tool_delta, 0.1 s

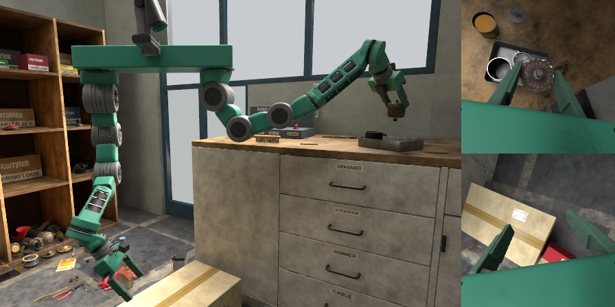R -321 563 870, 57 82 7, 0 9 -100, 104. L 634 -2 1119, 58 76 27, 43 0 -90, 57. Base. Camera 988, 0 15 99, 100 1 0

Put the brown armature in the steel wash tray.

R499499500500500500500 L500499499500500500487 B505508494
